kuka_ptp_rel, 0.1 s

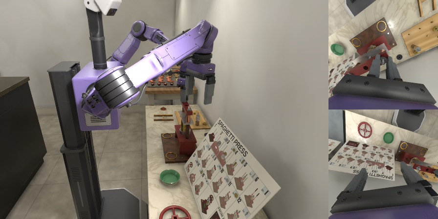R joints 148 59 61 99 -7 -137 65, 439 -312 412, 0 0 -100, -41 91 0, 94. L joints 146 4 43 94 -7 -77 30, 467 18 270, 0 0 -100, 66 75 0, 20. Torso joints 714. Base. Camera 229 -991 673, 12 90 -41, 99 -12 1

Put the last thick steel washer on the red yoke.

L: PTP_REL {A1 -0.25, A2 0.25, A3 -0.03, A4 -0.15, A5 0.32, A6 -0.29, A7 -0.20}
L: GRIP(32.3)
